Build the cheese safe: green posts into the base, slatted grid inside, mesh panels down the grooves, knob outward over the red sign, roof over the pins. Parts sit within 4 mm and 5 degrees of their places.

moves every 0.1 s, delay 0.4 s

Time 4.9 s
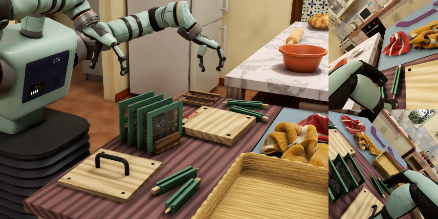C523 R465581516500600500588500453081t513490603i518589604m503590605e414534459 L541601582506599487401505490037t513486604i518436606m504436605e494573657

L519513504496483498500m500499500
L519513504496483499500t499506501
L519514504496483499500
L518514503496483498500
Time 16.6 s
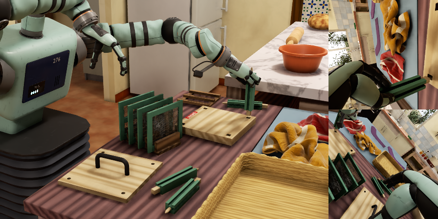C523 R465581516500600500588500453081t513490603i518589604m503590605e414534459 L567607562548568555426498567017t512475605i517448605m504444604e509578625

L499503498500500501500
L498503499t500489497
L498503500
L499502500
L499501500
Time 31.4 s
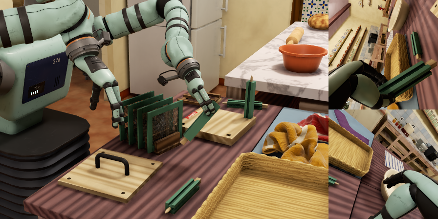C523 R472583441499600500561501421081t513490603i518589604m503590605e386549440 L532607510552582475500529596017t512476604i517447605m504446605e505554613

L510493518501510484500
L511492518501510485500
L511492518501510485500
L510492518501510484500
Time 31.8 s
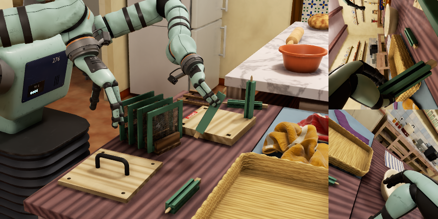C523 R472583441499600500561501421081t513490603i518589604m503590605e386549440 L537604517567567468521525595017t512476604i517447605m504446605e505556623

L510492518501509484500
L511493518501509485500
L510496517501509486500
L508506513501507488500
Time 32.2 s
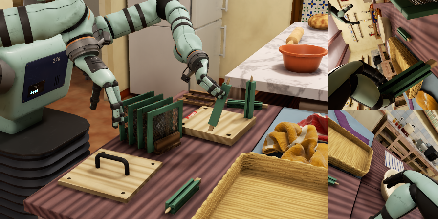C523 R473583441499600500561501421081t513490603i518589604m503590605e386549440 L542601525575551457541515590017t512476604i517447605m504446605e503559632

L506515509501505491500
L503518506500503495500
L500515503
L499508501500500499500
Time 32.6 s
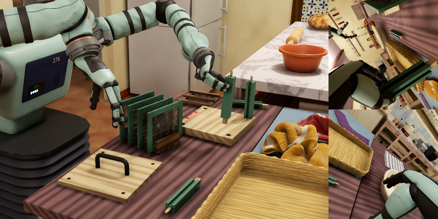C523 R473583441499600500561501421081t513490603i518589604m503590605e386549440 L547599531578536449553505585017t512476604i517447605m504446605e502562639

hold
Lt502484495i500511496m500506498
hold
hold
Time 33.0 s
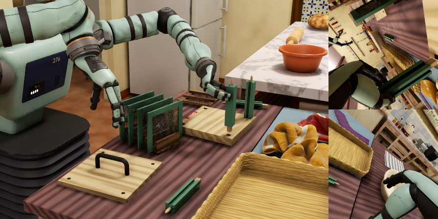C523 R473583441499600500561501421081t513490603i518589604m503590605e386549440 L548607533578532446556501583017t512476604i517447605m504446605e503572642

hold
L499498500
L499498499
hold
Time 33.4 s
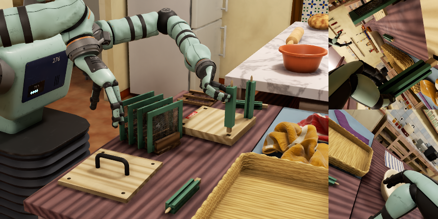C523 R473583441499600500561501421081t513490603i518589604m503590605e386549440 L548607533578531446556501583017t513476604i518447605m504446605e503573642

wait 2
L498501500499501500500
L498504500498501500500
L499504501
L499503501
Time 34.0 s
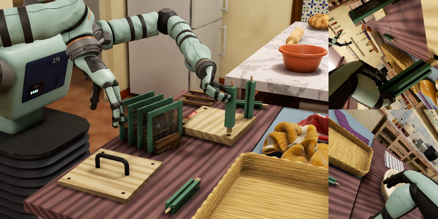C523 R473583441499600500561501421081t513490603i518589604m503590605e386549440 L548607532578531446556501583017t513476604i518447605m504446605e503573641

L499503501
L499503501
hold
hold
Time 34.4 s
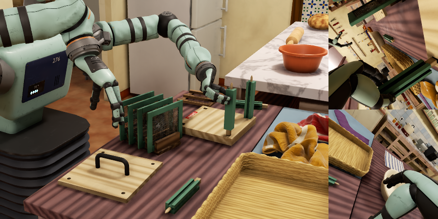C523 R473583441499600500561501421081t513490603i518589604m503590605e386549440 L548609532578530445557502582017t513476604i518447605m504446605e503576642

L499499500
hold
Lt503480493i499513495m500507497
L499501502t504471487i499519492m500511496
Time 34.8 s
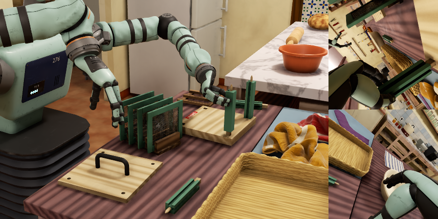C523 R473583441499600500561501421081t513490603i518589604m503590605e386549440 L548610532578530445557502582017t513476604i518447605m504446605e503577642

L499504503t504470486i499520491m500511495
L500505503t504469486i499522491m500513495
L500505503
L500506502
L500506501
L500506501
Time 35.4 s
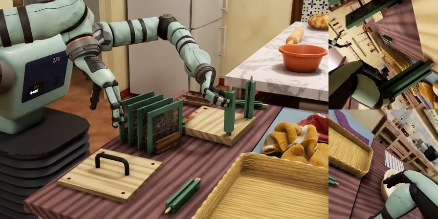C523 R472583441499600500561501421081t513490603i518589604m503590605e386549440 L548611533578530445557502582016t513475604i518447605m503446605e503578642

L499506501499500500500
L499506501
L500507502
L501507502
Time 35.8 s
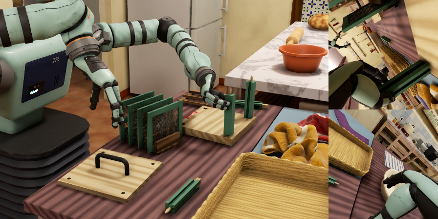C523 R472583441499600500561501421081t513490603i518589604m503590605e386549440 L548614533578530445557502582016t513475604i519447606m502447605e503581643

hold
hold
L502504502
L503503502t505476490i498517493m502510496
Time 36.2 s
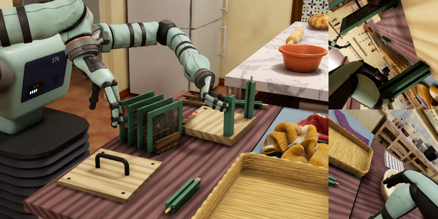C523 R472582441499600500561500421081t513490603i518589604m503590605e386549440 L547615533578529444557503582016t511475604i519447606m502446606e503584643

L503502502t501492498i499506498m501503499
Lt500501500i500499500m500499500
L500501502t500501500i501499500m499499500
Lt501502500i501499500m499499500
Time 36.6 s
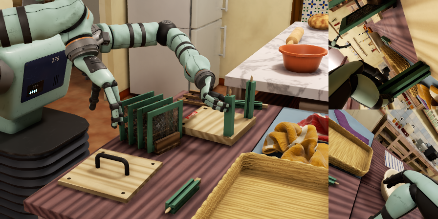C523 R472583441499600500561501421081t513490603i518589604m503590605e386549440 L548615533578529444557504582016t510474604i519447606m502446606e503584643

L500498501t501502500i501499500m500498500
R500499501500499499500t500502501i500498501m500497500 L499495501t501505500i500496499m500495499
R505505503502498498500t500508501i500492501m500492500 L497487500t502507500i499493499m501493499
R512512505504496497500t500511501i500489501m500488500 L495478499499500499500m501495499
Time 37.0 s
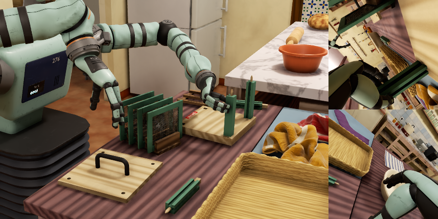C523 R473583441499600500561501421081t513490603i518589604m503590605e386549440 L548615533578530445557503582021t509477604i519444606m502444606e503584643

R520520506506494495500t500512500i500488500m500488500 L496468499i499497500m501498500
R526527508507493493500t500512500i500489500m500488500 L498461501t501501500m501500500
R530531509508491492500t500512500i500489500m500488500 L500455503i500501500
R533534510510490491500t500513500i500488500m500488500 L503453507500499500500
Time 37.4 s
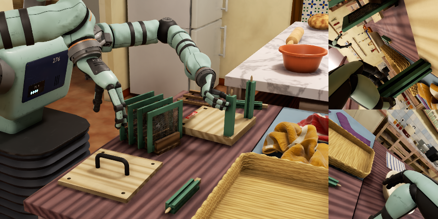C523 R475584442501600502563501422077t513494604i518584606m503585605e387549439 L548612533578530445557503582031t511482604i518439605m502438605e503581643

R534535511510490490500t500505500i500498500m500499500 L511459518500496500500
R535535511510490490500t501515498i500492499m500496499 L518468529500494500500
R534535511509490491500t500502500i500496500m500496500 L522481537500493500500
R530535510508491491500t500503500i500496500m500497500 L525492541500492500500
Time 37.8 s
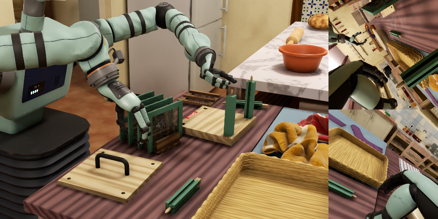C523 R488597446510599514572503431048t513509605i518570606m503570605e392556438 L548594534578529445557503582034t512484604i518437605m503437605e501568643

R523532508507494493500t501513497i500489498m500493499 L526497542500491500500
R516528505505496495500t499500500i500499500m500499500 L525498542500490500500
R508523503502497497500t500497500i500502500m500499500 L525498542500490500500
R503517501501499498500 L525499542500491500500
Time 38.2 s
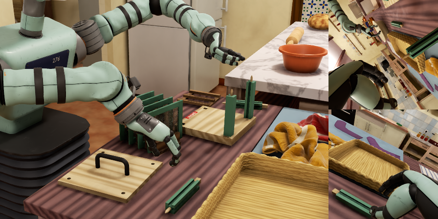C523 R503613451519593530582502443032t513519604i518562605m503564605e401567436 L556584547583529452549503587034t512484604i518438605m503437605e495557649

R500508501t500495501 L525498542500491500500
R499502501 L526498542500491500500
L526498541500491500500
L525499541500491500500
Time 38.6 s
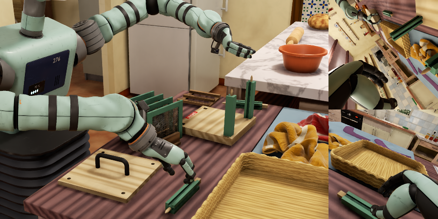C523 R510625453522590537585501448029t513520604i518560605m503562605e406577437 L569583567589529464536504593034t512484604i518438605m503437605e490557656

L525499541500491499500
R499498500 L525498540500490499500
L522498536500491500500
L519497531501493500500
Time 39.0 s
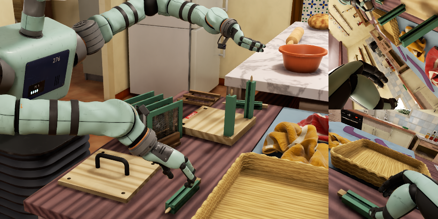C523 R510627453523590538585500448033t513516605i518562605m503562605e406578437 L581584586593529476523504597034t512484604i518438605m503437605e487559660

L515497526501494500500
L511498519500495500500
L505498510
hold
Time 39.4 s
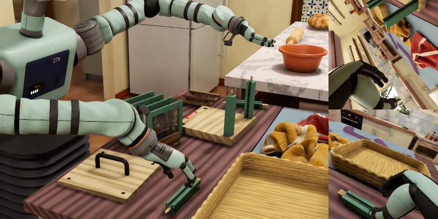C523 R510626453523590538585500448033t513516605i518562605m503562605e406578437 L592584603595529488511504599034t512484604i518438605m503437605e487560661

hold
hold
hold
hold
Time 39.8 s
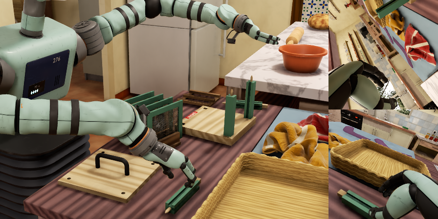C523 R510626453523590538585500448033t513516605i518562605m503562605e406578437 L597584611595529494506504600034t512484604i518438605m503437605e488561660

R498499499
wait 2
R499499500
hold
R499500500
R499507500
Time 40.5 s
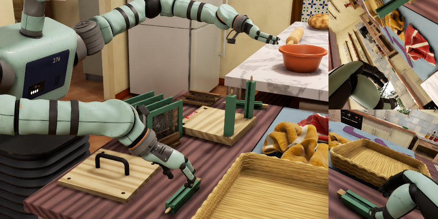C523 R510627453523590538585500448033t513516605i518562605m503562605e406578437 L597584611595529494505504600034t512484604i518438605m503437605e488561660

R499515500
R498520500
R498521500t500504500i500498500m500498500
R499517500t500506500i500496500m500496500
R499513500t500506500i500496500m500495500
R498506500t500505500i500496500m500496500
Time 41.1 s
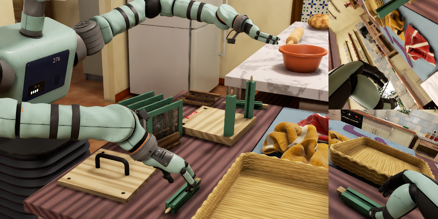C523 R510632453523590538585500448033t513516605i518562605m503562605e407582437 L597584611595529494505504600034t512484604i518438605m503437605e488561660

Rt500505500i500496500m500496500
Rt500504500i500496500m500495500
Rt500499500i500495500m500501500
Rt500506498i500497499m500499499
